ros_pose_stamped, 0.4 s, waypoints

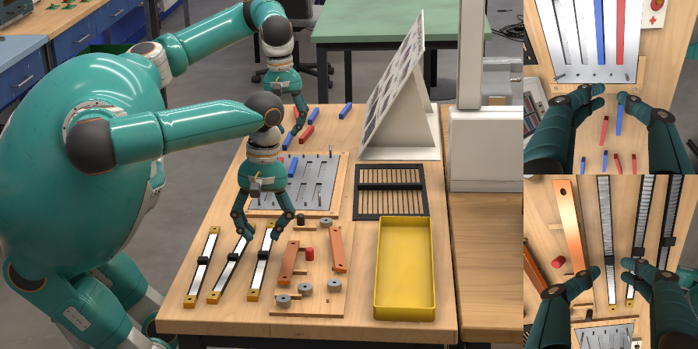R 417 -394 62, -7 1 -100, -100 6 7, 28, tips 0 -24 145, 12 22 147, -12 22 147. L 438 116 79, 6 -1 -100, -99 14 -6, 16, tips 0 17 145, 12 -16 147, -12 -16 147. Base. Camera 575 -1830 779, -10 92 -39, 100 8 -6
right_pose: {position: {x: 0.4173, y: -0.3937, z: 0.0615}, orientation: {x: 0.686, y: -0.727, z: -0.030, w: 0.021}}
right_gripper: {position: 0.0284}
right_thumb: {thumb_x: 0.0000, thumb_y: -0.0236, thumb_z: 0.1454}
right_index: {index_x: 0.0115, index_y: 0.0219, index_z: 0.1468}
right_middle: {middle_x: -0.0115, middle_y: 0.0219, middle_z: 0.1468}
left_pose: {position: {x: 0.4381, y: 0.1162, z: 0.0792}, orientation: {x: -0.654, y: 0.756, z: -0.026, w: 0.019}}
left_gripper: {position: 0.0164}
left_thumb: {thumb_x: 0.0000, thumb_y: 0.0173, thumb_z: 0.1454}
left_index: {index_x: 0.0115, index_y: -0.0162, index_z: 0.1470}
left_middle: {middle_x: -0.0115, middle_y: -0.0161, middle_z: 0.1471}
base: {forward: 0.0000, left: 0.0000, turn_left: 0.000}

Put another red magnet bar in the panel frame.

right_pose: {position: {x: 0.4172, y: -0.3937, z: 0.0615}, orientation: {x: 0.686, y: -0.727, z: -0.029, w: 0.021}}
right_gripper: {position: 0.0290}
right_thumb: {thumb_x: 0.0000, thumb_y: -0.0239, thumb_z: 0.1454}
right_index: {index_x: 0.0115, index_y: 0.0223, index_z: 0.1469}
right_middle: {middle_x: -0.0115, middle_y: 0.0223, middle_z: 0.1469}
left_pose: {position: {x: 0.4732, y: 0.2599, z: 0.0660}, orientation: {x: -0.608, y: 0.793, z: -0.017, w: 0.016}}
left_gripper: {position: 0.0168}
left_thumb: {thumb_x: 0.0000, thumb_y: 0.0171, thumb_z: 0.1453}
left_index: {index_x: 0.0115, index_y: -0.0163, index_z: 0.1470}
left_middle: {middle_x: -0.0115, middle_y: -0.0163, middle_z: 0.1471}
base: {forward: 0.0001, left: 0.0000, turn_left: 0.000}
